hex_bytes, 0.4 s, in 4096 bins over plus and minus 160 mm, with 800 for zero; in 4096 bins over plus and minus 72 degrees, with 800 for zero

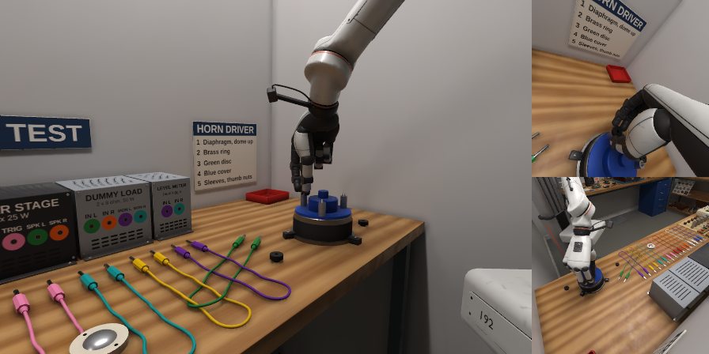R 96 124 724, 0 100 -1, -6 1 100, 20, tips 21 45 177, 34 86 178, 9 86 178, -14 60 80, -31 59 72. Base. Camera 1038, 0 14 99, 100 0 0

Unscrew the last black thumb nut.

7F880A8037FA7FBB74C628077B180180184380280184F7FF8087F382D8007E0827800800800
